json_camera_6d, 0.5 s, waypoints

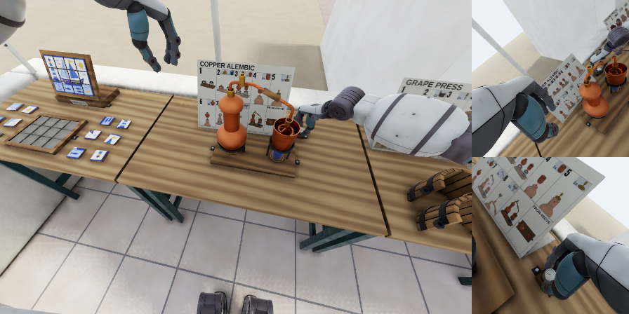R 308 -132 795, 0 58 82, -27 -79 56, 26, tips 21 32 153, 34 78 155, 9 80 155. L -192 -255 448, -1 59 81, -51 69 -51, 29, tips 21 -33 153, 34 -83 155, 9 -83 155. Base. Head 5 55. Camera 622, 0 -58 -82
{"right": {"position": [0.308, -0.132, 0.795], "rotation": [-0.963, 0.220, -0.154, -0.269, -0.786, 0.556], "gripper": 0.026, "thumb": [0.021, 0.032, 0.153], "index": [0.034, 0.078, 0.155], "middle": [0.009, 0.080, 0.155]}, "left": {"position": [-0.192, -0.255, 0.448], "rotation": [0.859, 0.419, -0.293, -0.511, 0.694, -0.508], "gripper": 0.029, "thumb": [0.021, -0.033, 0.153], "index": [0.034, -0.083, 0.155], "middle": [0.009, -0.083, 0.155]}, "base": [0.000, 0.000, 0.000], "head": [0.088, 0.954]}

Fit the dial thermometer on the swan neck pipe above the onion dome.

{"right": {"position": [0.307, -0.154, 0.762], "rotation": [-0.963, 0.220, -0.154, -0.269, -0.786, 0.557], "gripper": 0.010, "thumb": [0.022, 0.046, 0.150], "index": [0.033, 0.071, 0.153], "middle": [0.009, 0.073, 0.152]}, "left": {"position": [-0.192, -0.255, 0.448], "rotation": [0.859, 0.419, -0.293, -0.511, 0.693, -0.508], "gripper": 0.030, "thumb": [0.021, -0.033, 0.153], "index": [0.034, -0.083, 0.155], "middle": [0.009, -0.083, 0.154]}, "base": [0.000, 0.000, 0.000], "head": [0.088, 0.954]}
